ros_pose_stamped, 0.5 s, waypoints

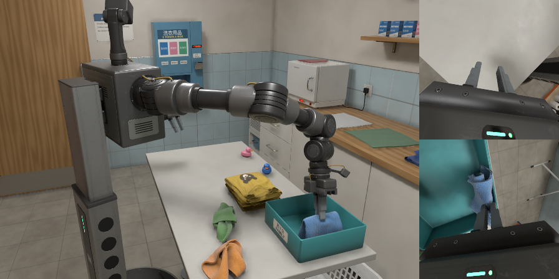R 388 -703 941, -18 -26 -95, -30 -90 31, 8. L 448 255 980, 13 -47 -87, -97 -26 -1, 35. Base. Camera -433 -1229 1533, 56 76 -34, 80 -60 -2
right_pose: {position: {x: 0.3877, y: -0.7035, z: 0.9407}, orientation: {x: 0.973, y: -0.163, z: -0.069, w: 0.147}}
right_gripper: {position: 0.0082}
left_pose: {position: {x: 0.4477, y: 0.2554, z: 0.9802}, orientation: {x: 0.768, y: -0.589, z: 0.202, w: 0.149}}
left_gripper: {position: 0.0349}
base: {forward: 0.0000, left: 0.0000, turn_left: 0.000}

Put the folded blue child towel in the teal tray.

right_pose: {position: {x: 0.4304, y: -0.5899, z: 0.8829}, orientation: {x: 0.973, y: -0.163, z: -0.044, w: 0.158}}
right_gripper: {position: 0.0067}
left_pose: {position: {x: 0.4480, y: 0.2558, z: 0.9798}, orientation: {x: 0.768, y: -0.589, z: 0.202, w: 0.149}}
